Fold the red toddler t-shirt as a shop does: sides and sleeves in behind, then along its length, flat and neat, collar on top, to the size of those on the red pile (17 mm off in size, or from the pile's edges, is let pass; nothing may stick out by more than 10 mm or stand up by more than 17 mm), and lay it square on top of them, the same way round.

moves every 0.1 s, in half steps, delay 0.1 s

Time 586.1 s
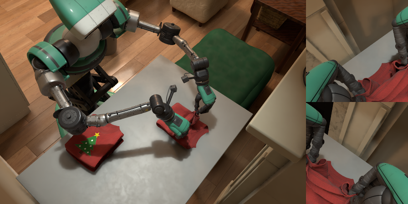C556 R542768401510598520586502450000t514543624i523552626m502549625r487547622l472549609e433737389 L564768425482598488437498577000t516463625i522448626m509449626r487453621l472451610e533746528

hold
hold
hold
R500498500 L498496502
R498492502 L496490502498500498500
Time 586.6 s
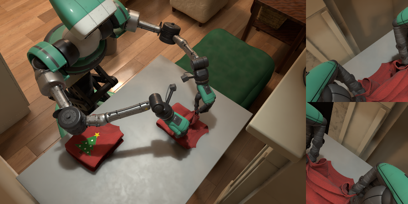C556 R542768401510598519586501450000t514543624i523552626m502549625r487547622l472549609e433737389 L564768425482598488437498577000t516463625i522448626m509449626r487453621l472451610e533746528

R494484505 L494484505
R493478507500500498500 L491480507
R491476507 L489476509500500498500
R489474509 L487474509498500498500
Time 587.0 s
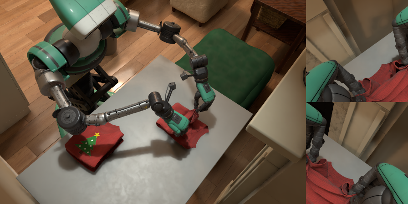C556 R541764402511598519586500449000t514543624i523552626m502549625r487547622l472549609e433736389 L562764427483598487437500577000t516463625i522448626m509449626r487453621l472451610e533745530

R489474509498500498500 L487474509498500498500
R489476509 L489476509
R487478509 L489478509500500498500
R489480509 L489480509
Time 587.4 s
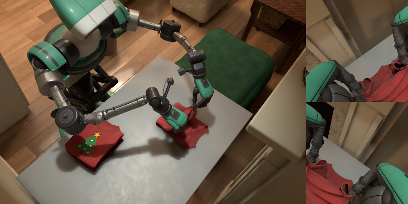C556 R539760403511598518586499449000t514543624i523552626m502549625r487547622l472549609e431734388 L560760428484598486437501577000t516463625i522448626m509449626r487453621l472451610e534744532

R491482509500500498500 L491484509498500498500
L494488505
L498496502
hold
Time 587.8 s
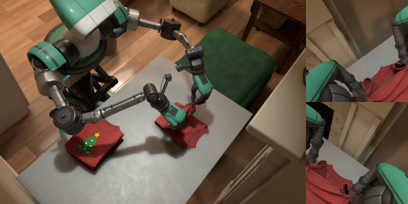C556 R538757405512598518586498449000t514543624i523552626m502549625r487547622l472549609e431734388 L559757430486598485437503577000t516463625i522448626m509449626r487453621l472451610e534743533

hold
R498498500
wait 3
R502506498 L502506498
R506512495500500502500 L504512496502500502500
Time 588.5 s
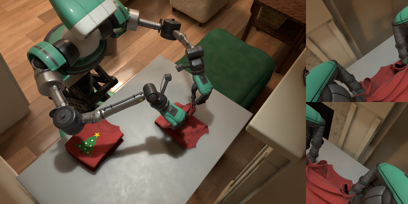C556 R538757405512598518586498449000t514543624i523552626m502549625r487547622l472549609e431734388 L559757430485598485437502577000t516463625i522448626m509449626r487453621l472451610e534744533

R508516495 L506516495
R508518495500500502500e504498502 L508516495502500502500
R505518493500500502500 L507518493502500502500
R505518493 L507520493502502502500
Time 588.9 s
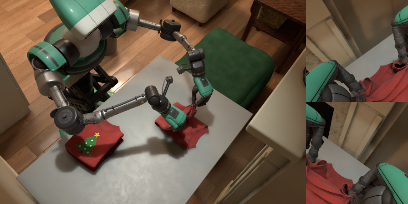C556 R539761403511598518586500449000t514543624i523552626m502549625r487547622l472549609e432734388 L560760429484598486437500577000t516463625i522448626m509449626r487453621l472451610e533745531

R507520493502500502500 L507520493502502502500
R509524493 L509522493502500502500
R509524493 L509524493
R507524491500500502500 L509526493
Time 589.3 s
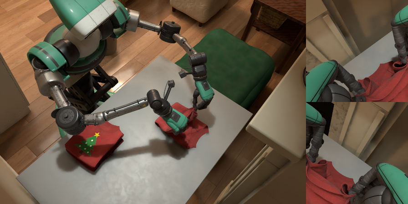C556 R541765402510598519586501449000t514543624i523552626m502549625r487547622l472549609e433736389 L562765427483598488437498578000t516463625i522448626m509449626r487453621l472451610e533746529

R507524493 L507526493500500502500
R509526493 L507526491
R509526493 L509526493502500500500
R509526493502498500500 L509526493502500500500e497500492
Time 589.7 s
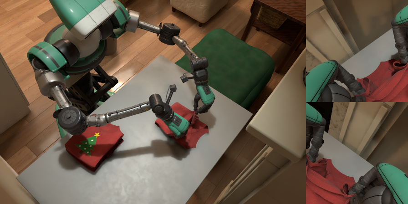C556 R543770400509598519586502450000t514543624i523552626m502549625r487547622l472549609e434738390 L564770425481598488437497578000t516463625i522448626m509449626r487453621l472451610e532748527

R509524491 L509524493
R509522491502500502500 L509522491500502502500
R507522493 L507522493502502502500
R507518493502500502500 L507520493502500502500
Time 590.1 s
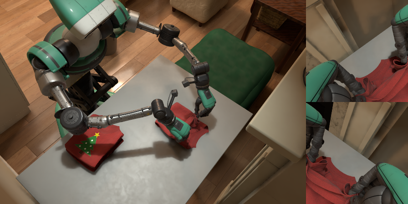C556 R544775399507598521587504450000t514543624i523552626m502549625r487547622l472549609e435740391 L566776424481598490438496578000t516463625i522448626m509449626r487453621l472451610e532748525

R507518493 L507518493502500502500
R507516493500500502500 L507518493
R508516495500500502500 L507516493500500502500
R506514495 L506514495
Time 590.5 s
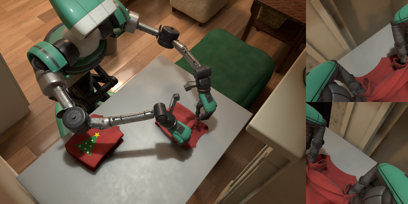C556 R546779397506597521587506450000t514543624i523552626m502549625r487547622l472549609e437741393 L567779422479597491438494578000t516463625i522448626m509449626r487453621l472451610e531749523

R504508498 L504508498
R500502498500500500500
L500500500502500500500
hold
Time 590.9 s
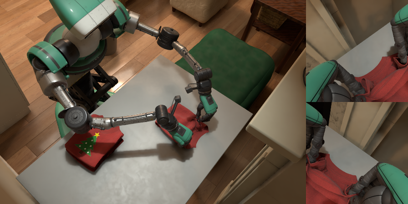C556 R547781397506597522587506450000t514543624i523552626m502549625r487547622l472549609e438742393 L568781422479597491438494578000t516463625i522448626m509449626r487453621l472451610e531749522

hold
hold
hold
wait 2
R502502500502498502500 L500500500
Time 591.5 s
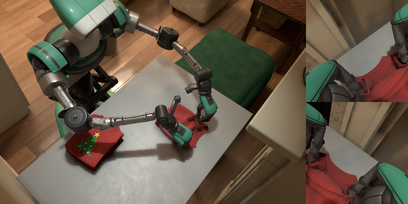C556 R547781397506597522587506450000t514543624i523552626m502549625r487547622l472549609e438742393 L568781422479597492438493578000t516463625i522448626m509449626r487453621l472451610e531749522

R504504500 L502504498500502502500
R506506499 L504506498
R506508497 L506506497
R506508497502500502500 L506506497500500502500
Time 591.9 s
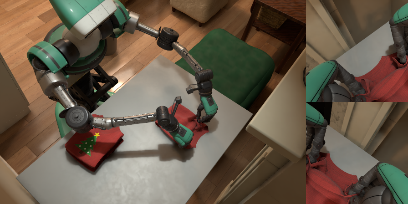C556 R548782396505597523587507451000t514543624i523552626m502549625r487547622l472549609e439742394 L569782421478597492439493579000t516463625i522448626m509449626r487453621l472451610e530749521

R504508498 L504508498
R504508498 L504508498
R504508500 L504508498
R506506499 L504506498
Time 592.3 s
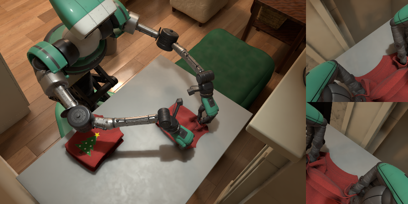C556 R548784396504597524587509451000t514543624i523552626m502549625r487547622l472549609e440742395 L570784421477597492439492579000t516463625i522448626m509449626r487453621l472451610e530749519

R504504500 L504506500
R502502500
L500500500
hold
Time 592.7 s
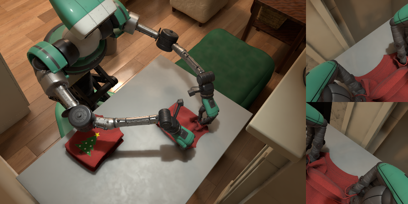C556 R549785396504597524587508451000t514543624i523552626m502549625r487547622l472549609e441743395 L570785421477597492439492579000t516463625i522448626m509449626r487453621l472451610e530749519

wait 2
R502500498i496477489r500501500 L500500498t504461480i497522490m496512494
R504500496t504523488i497485493m502496497r500505500l499505501 L502500496t502472487i498512495m496506496r500495501l499496500
R506500495498500498500t502502498i498504500m502509500r500510500l498512501 L503498494500500498500t500493496i499498498m498492499r500486501l498486501
R504498496t501486500i499513499m502516501r499518500l499521501 L506498495498500496500t500510500i500487500m501484500r500483500l499484500
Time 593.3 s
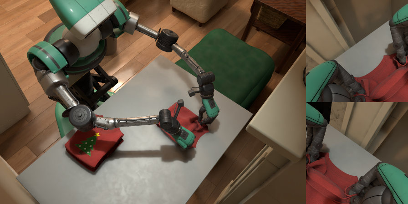C556 R550785395504597523587508451000t514543623i523554626m503551624r487551622l471554610e441743396 L571785420477597492439492579000t515462624i522446626m503448625r487447622l471446610e529749518

R504500496498500498500t501482501i498515500m501515501r500514500l500515500 L506498495t500513500i499485500m501485500r501488500
R506498495t501480501i498513498m501513500l501507499 L506500497t500515501i499486499m500489500r500491500l501494499
R506500497498500498500t500492501i499505500m501505500r501505500l502502499 L504500496500498498500t500506500i500495499m500495500l501495499
R506498495498502496500t500499500m500501500 L504500496498498496500t500501500i500500499m500499500l501496500
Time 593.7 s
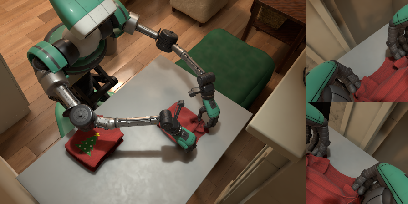C556 R551785394505597522587506451030t515524624i520569625m504568625r487566622l472569610e442743396 L572785419480597491438494578028t515475624i521431625m504432625r487432622l472432609e529749517

R504500498498502496500i501498500 L504498496
R502498498498502496500 L504498498498500496500
hold
hold
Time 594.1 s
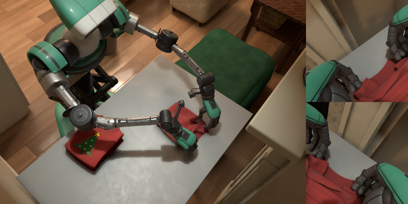C556 R552785394508598521587504450026t515526624i521567625m504567625r488568622l473569610e441743396 L573785418481598489438497578026t515474624i521432625m504433625r487432622l472430609e529749517

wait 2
R502500498498500498500 L500500500498498498500
R502500498498500496500 L502500500496498498500
R504500498498500496500 L504500500496498498500
R504498496498502496500 L506498497496498496500
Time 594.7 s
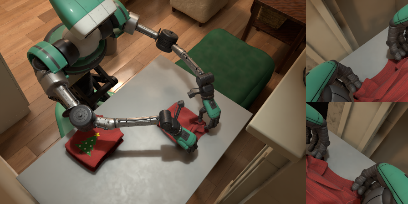C556 R552785393509598520587502450026t515526624i521567625m504567625r488568622l473569610e441743396 L573785418482598488437498578026t515474624i521432625m504433625r487432622l472430609e529750518

R506498495496502496500 L506500495
R506500495495502494500 L506500495496500496500
R506500495495500494500 L506500495495498494500
R505500493495500494500 L508500495495498494500
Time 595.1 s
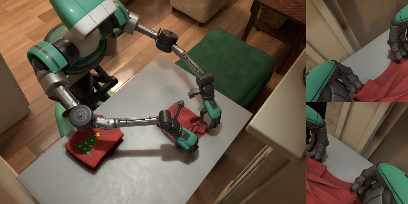C556 R553785392513598517586498449026t515526624i521567625m504567625r488568622l473569610e441744396 L575785417485598485437502577026t515474624i521432625m504433625r487432622l472430609e529751519

R507500493495502494500 L507500493495498494500
R509500493495502494500 L507498491495498494500
R509500493495502494500 L507498493495498494500
R507498493 L507498493
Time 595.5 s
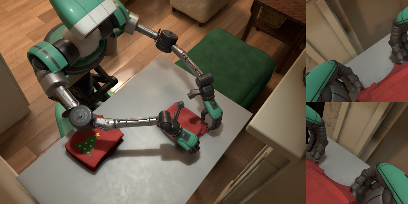C556 R555785391516598514586493449026t515526624i521567625m504567625r488568622l473569610e441744396 L576785415489598482435507576026t515474624i521432625m504433625r487432622l472430609e529751518

R507498493498502496500 L508500495498500496500
R508498495495502494500e502494498 L505498493496500496500
R506498495 L508500495495498494500
R506498495498500496500 L506498495
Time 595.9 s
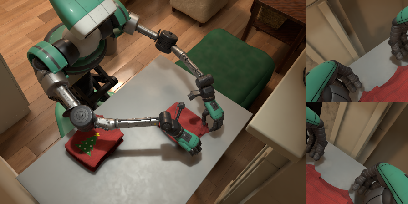C556 R557785389519598510585489448026t515526624i521567625m504567625r488568622l473569610e441743396 L578785414492597479435511575026t515474624i521432625m504433625r487432622l472430609e529752518

L504498498
hold
hold
hold
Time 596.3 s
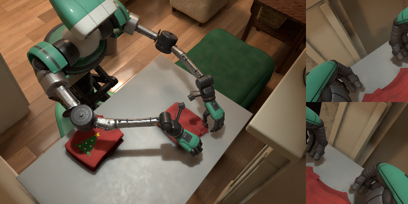C556 R558785389520597510585488448026t515526624i521567625m504567625r488568622l473569610e441743396 L579785413493597478435512575026t515474624i521432625m504433625r487432622l472430609e529752518

R500488500 L500488500
R498476500 L498476500
R498466500498500500500 L496466502500500498500
R494464503 L496466504e507484509
R493466507498502498500 L494466505498500498500e507486513
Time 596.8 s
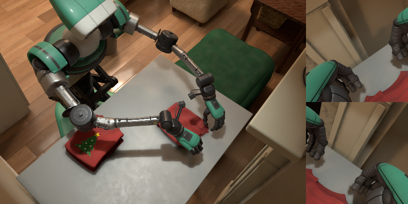C556 R557780388520597509585487448026t515526624i521567625m504567625r488568622l473569610e441741396 L579780414494597478435513575026t515474624i521432625m504433625r487432622l472430609e530749518

R491472509 L491470507498502498500
R489478509498498498500 L489478509498504496500
R485486512496496498500 L487488511499504494500
R483492512494494499500 L485492512499506494500
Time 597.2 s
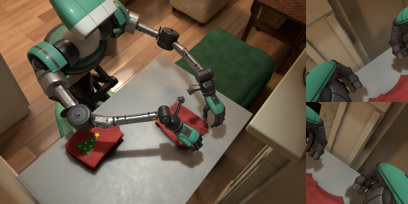C556 R555775390522597508584486448026t515526624i521567625m504567625r488568622l473569610e439740393 L577775415495597477437515576026t515474624i521432625m504433625r487432622l472430609e531749522

R481494514494494499500 L483492514499508494500
R480494516494494499500 L482492518499508494500
R476494519494492499500 L480494520499508494500
R472494521494492499500 L476494523499508494500
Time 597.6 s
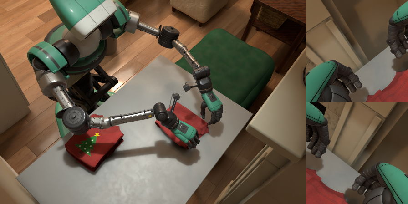C556 R552774393522597505586482453026t515526624i521567625m504567625r488568622l473569610e435740390 L573774418499597477441518579026t515474624i521432625m504433625r487432622l472430609e532750528

R470494523494492499500 L473494525499508494500
R467496526494492499500e470494483 L471494529499508492500
R468496524494492499500 L473496529499508494500
R480496516 L482496518500506496500
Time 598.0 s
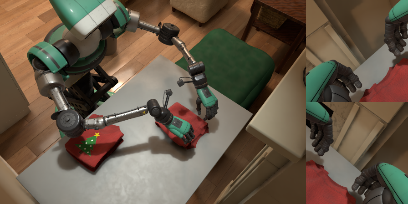C556 R545773398524597501589479459026t515526624i521567625m504567625r488568622l473569610e429740387 L568773423503597476447522582026t515474624i521432625m504433625r487432622l472430609e532751536

R491498507 L493500507
R498500500500500502500
L500500500
hold
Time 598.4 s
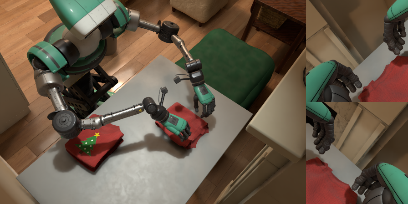C556 R544773399523597500589479460026t515526624i521567625m504567625r488568622l473569610e428740387 L567773425503597476448522583026t515474624i521432625m504433625r487432622l472430609e532752537

hold
hold
R485498512496496498500 L487498513500504498500
R472496523494494497500 L473496527502506496500
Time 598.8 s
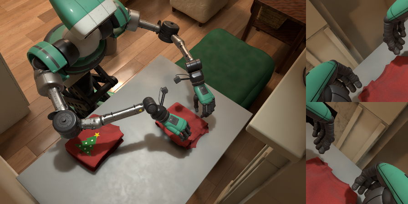C556 R543773399523597500589479460026t515526624i521567625m504567625r488568622l473569610e427740386 L567773425503597476449522583026t515474624i521432625m504433625r487432622l472430609e532752538

R461496530494494497500 L466494536501508494500
R459496531494494499500 L464494536499508494500
R459498531494492499500 L466498536499508494500e497496549
R461500530494492501500 L468498536499508494500
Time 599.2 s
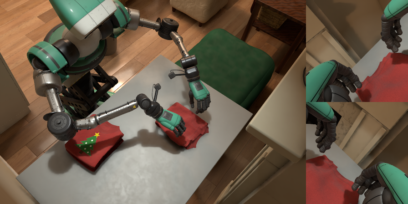C556 R536772405525597497590475465026t515526624i521567625m504567625r488568622l473569610e421741384 L560772432506597476454524586026t515474624i521432625m504433625r487432622l472430609e532752547

R463500528496494500500 L467498534499506494500
R463500528496496500500 L465500534500506496500
R463498528496496498500e477494492 L467498534500506496500
R463498528496494498500 L469498533500506496500
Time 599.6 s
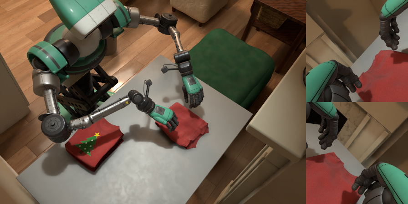C556 R528772411526596494592473470026t515526624i521567625m504567625r488568622l473569610e416741382 L553772439509596475459526587026t515474624i521432625m504433625r487432622l472430609e530751556

R465498526496494498500 L469498533500506496500
R466500524496496500500 L471502531502506496500
R478500516 L482500520
hold
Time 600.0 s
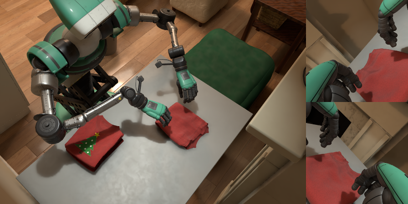C556 R521772416527596492592472474026t515526624i521567625m504567625r488568622l473569610e412741381 L547772446511596475464528589026t515474624i521432625m504433625r487432622l472430609e529750563

hold
hold
hold
R500498502 L498498500
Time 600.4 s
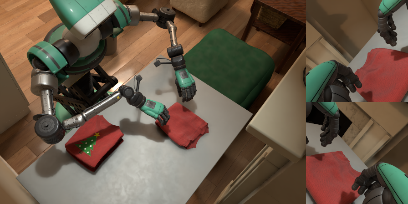C556 R521772416527596492592472474026t515526624i521567625m504567625r488568622l473569610e412741381 L547772446511596475464527589026t515474624i521432625m504433625r487432622l472430609e529750563

Lt504498500i501496501m500499500
Lt527487498i501481501m500487504r500495501l500499500
Lt546467485i503450492m500460503r498474502l497489499
Lt546449469i504440480m500432489r497446493l493476496
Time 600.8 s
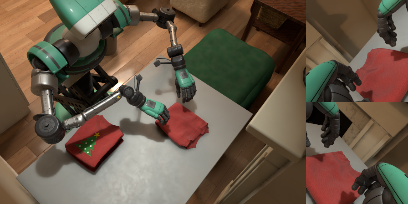C556 R521772416527596492592472474026t515526624i521567625m504567625r488568622l473569610e412741381 L547772446511596475464527589034t543462622i522410626m504416630r487423624l472427609e529750563

Lt521442457i504449473m501437480r496436478l490460485
Lt495452463i503474481m501457475l492463481
Lt486471477i501489490l496476484
Lt489488492i501495495m500492492r499491491l499491493
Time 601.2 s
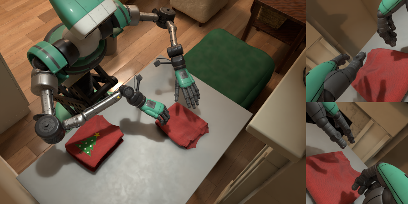C556 R521772416527596492592472474026t515526624i521567625m504567625r488568622l473569610e412741381 L547772446511596475464527589028t559398574i526359600m505349605r483360602l461382590e529750563

Lt494497499m500496496l499494494
Rt504502501i500505501m500501500
Rt527514498i501524501m500513504r499505501l499501500 Lr500499499
Rt546533486i503548492m500540503r498527502l497508500
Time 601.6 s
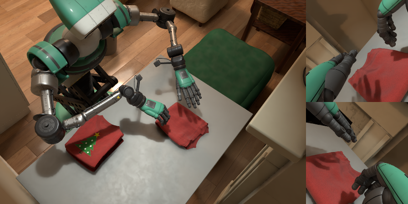C556 R521772416527596492592472474031t532533624i522582627m504575628r487571622l472570610e412741381 L547772446511596475464527589029t555396574i527357597m505347602r482355597l461378586e529750563

Rt546550469i504558480m500568489r496555493l492528495
Rt521558457i504550473m501563480r496565478l490540486
Rt493549461i502526483m501543475r497544478l492538481
Rt486528478i501510492l495525482
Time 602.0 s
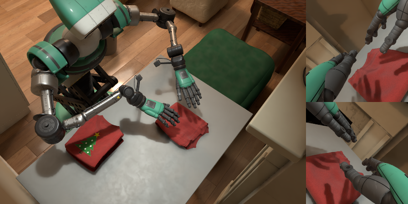C556 R521772416527596492592472474034t567592582i526639602m504645611r483636606l462610598e412741381 L547772446511596475464527589029t555396574i527357597m505346602r482355597l460378586e529750563

Ri501505495m500508492r500508492l498512489
Rt496504497m500504496r500505495l499506493
R494502503t498502499 L496502504
R487506509i500502497 L487508509
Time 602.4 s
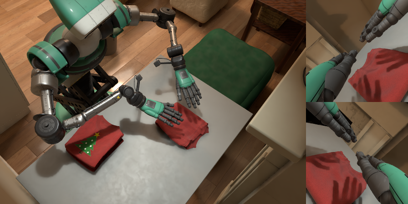C556 R521772416527596492592472474029t556604573i527643597m504653602r482644598l460623585e412741381 L547772446511596475464527589029t555396574i527357597m505346602r482355597l460378586e529750563

R482512516t499500501 L479512514
R480514520t501499501i500501499 L478514518498498500500
R478518522i500499501 L476516519
R476518523 L476520519
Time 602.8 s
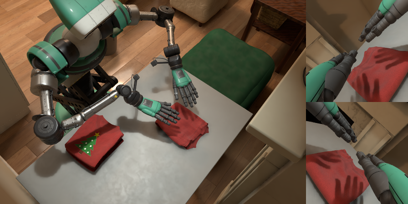C556 R517775420527596492592472474030t557604574i527645596m504653602r482645598l460623585e411742381 L542775449511596474463528588029t555396574i527357597m505346602r482355597l460378586e527750568

R474520523t499500500 L474522519
R472522523500502500500 L472524521500498500500
R472526523e494506499 L468524524
R473528525 L468526524e490490523
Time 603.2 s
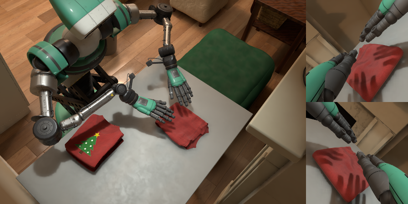C556 R511780424527596492592472473030t556604574i527643597m504653602r482645598l460623585e409745381 L537780454511596474462529588029t555396574i527357597m505346602r482355598l460378586e524750573

R473528527 L468528524502498500500e491490525
R471526527 L468526524e488496523
R472528523 L470530521e488500519
R478530518 L478530516500498500500e490504515
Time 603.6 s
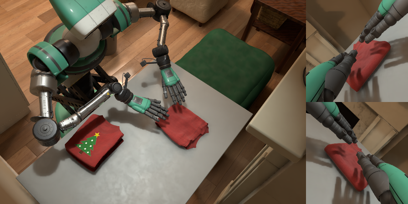C556 R506786430527596492592472473030t556604574i527643597m504653602r482645598l460623585e407747381 L530786458511596474461528588029t555396574i527357597m505346602r482355598l460378586e522749577

R485530514 L487530509
R493530507 L492532505
R496530502 L496532502
R498530502 L498532502
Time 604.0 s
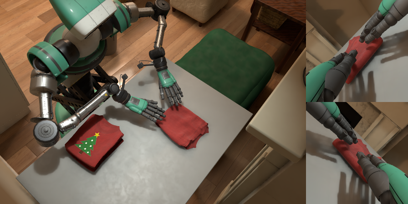C556 R504792431527596492592472473030t556604574i527643597m504654602r482645598l460623585e406750382 L529792460512596474460528587029t555396574i527357597m505346602r482355598l460378586e521751579

R498524502 L498524500
hold
L500502500
hold
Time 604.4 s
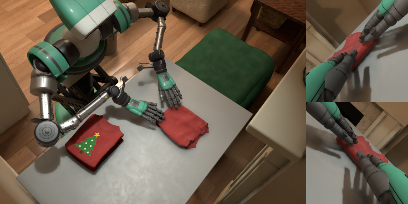C556 R504795432527596492592472473030t556604574i527643597m504654602r482645598l460623585e406752382 L528795460512596474460528587029t555396574i527357597m505346602r482355598l460378586e521752579

hold
R500502500 L500500500
R500506500 L500504500
R500508500 L498508500
R500508500 L498510500
R500508500 L500508500
